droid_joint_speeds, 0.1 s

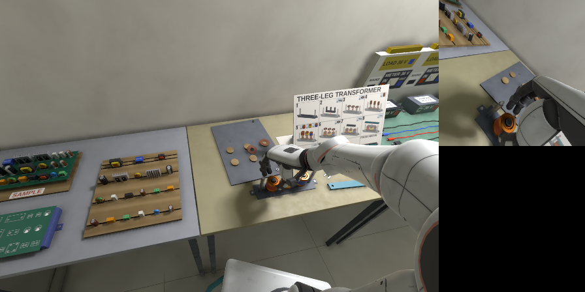R joints 7 -6 138 45 39 -102, 477 67 81, 0 0 -100, 75 66 0, 53, tips 21 29 176, 33 103 178, 9 103 178, -14 57 93, -30 56 85. Torso joints 445. Base. Camera 19 174 711, 67 15 -73, 22 -98 0

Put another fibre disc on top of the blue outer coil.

[-0.44, -0.16, -0.14, -0.51, -0.49, 1.58, 0.61, 0.000, 0.000, 0.000, 0.000, 0.000, 0.000, 0.000, 0.000, 0.000, 0.000, 0.000, 0.000, 0.000, 0.000, 0.000, 0.000, 0.000, 0.000, 0.00]
